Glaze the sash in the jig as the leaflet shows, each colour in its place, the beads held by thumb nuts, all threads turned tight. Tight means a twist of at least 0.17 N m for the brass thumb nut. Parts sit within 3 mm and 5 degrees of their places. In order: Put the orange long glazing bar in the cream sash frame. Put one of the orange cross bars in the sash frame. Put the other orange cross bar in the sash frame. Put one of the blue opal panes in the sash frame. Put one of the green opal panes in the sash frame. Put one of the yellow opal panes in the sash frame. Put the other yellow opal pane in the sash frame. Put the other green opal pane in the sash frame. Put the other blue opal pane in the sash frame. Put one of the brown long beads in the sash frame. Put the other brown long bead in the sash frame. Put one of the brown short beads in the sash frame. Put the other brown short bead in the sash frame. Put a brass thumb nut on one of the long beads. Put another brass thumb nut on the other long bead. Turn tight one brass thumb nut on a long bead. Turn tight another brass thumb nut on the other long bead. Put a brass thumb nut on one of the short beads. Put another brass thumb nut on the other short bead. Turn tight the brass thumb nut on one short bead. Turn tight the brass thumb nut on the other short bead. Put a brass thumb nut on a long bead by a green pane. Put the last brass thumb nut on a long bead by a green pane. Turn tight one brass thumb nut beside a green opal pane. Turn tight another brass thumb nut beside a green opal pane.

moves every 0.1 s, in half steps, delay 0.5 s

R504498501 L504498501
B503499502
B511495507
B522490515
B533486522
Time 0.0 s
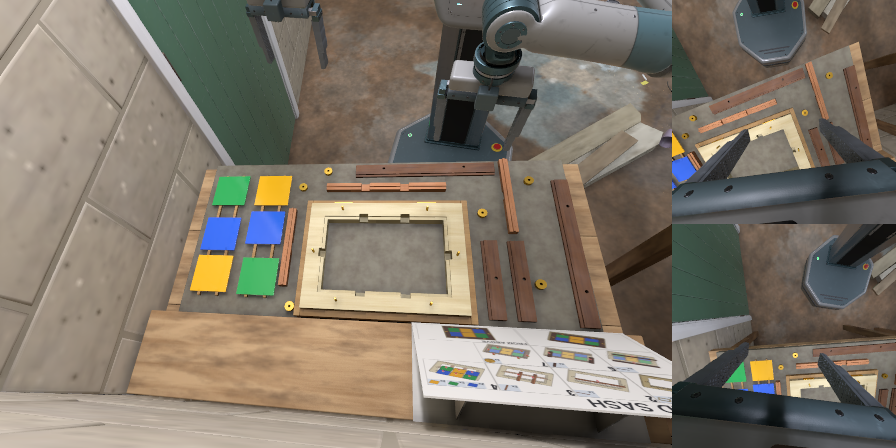C561 R456640434500600500595500469128e436557516 L548653373500600500595500469128e631604368

B542483528
R499500497 L499502497 B549481532
B552480534
B553479534
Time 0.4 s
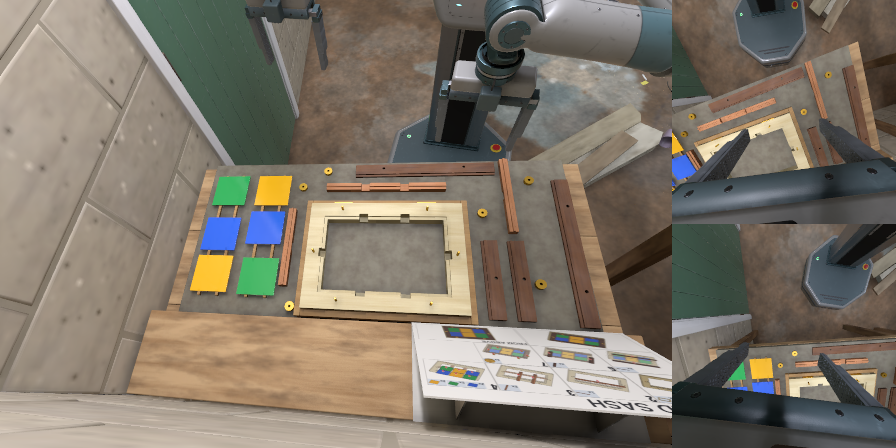C561 R456640431500600500596500471128e435557513 L549652371500600500596500471128e631604367

B550480533
B546482531
B538485526
B529488520
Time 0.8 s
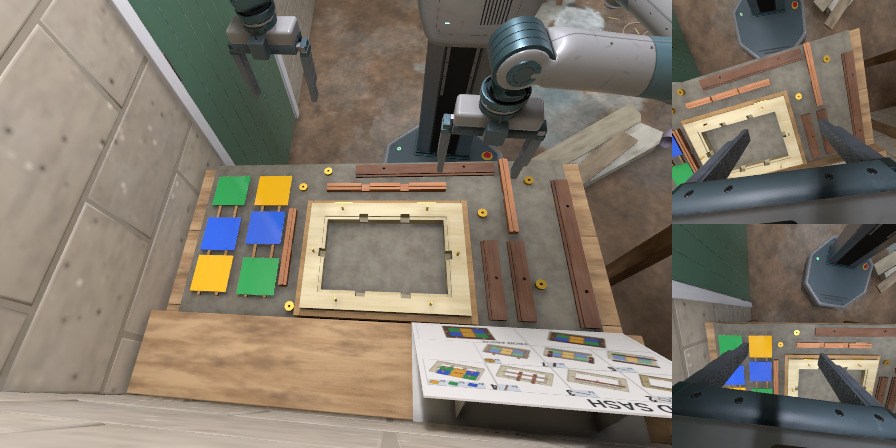C561 R449641403501600500598500479128e423557487 L547653352500600500598500479128e630604357

B518492512
hold
hold
hold
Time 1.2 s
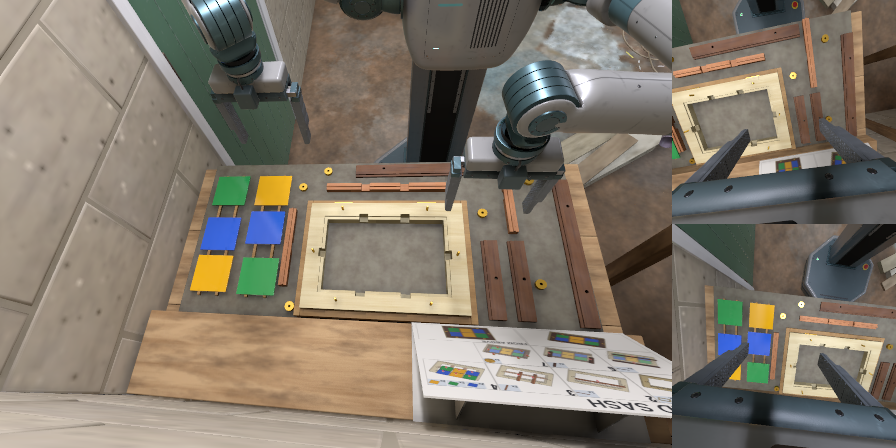C561 R446641374501600500599500488128e412557454 L548653332500600500599500488128e631604344

hold
hold
hold
hold
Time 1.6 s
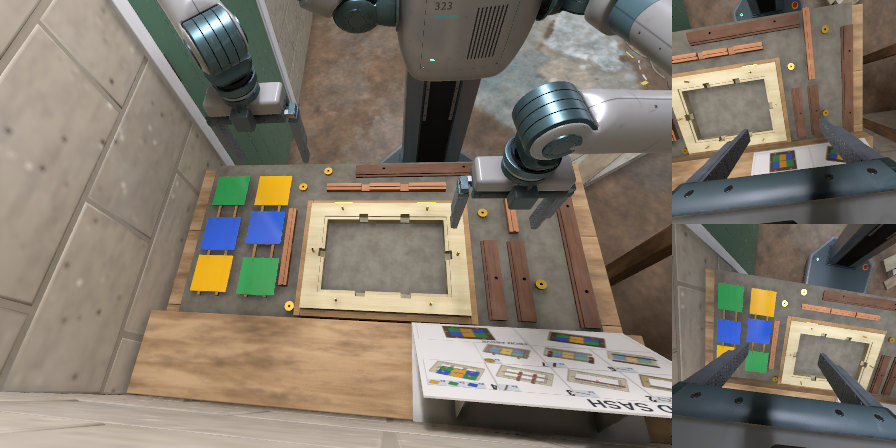C561 R446640364500600501600500491128e408557440 L549653325500600500600500491128e632603339

hold
hold
hold
hold
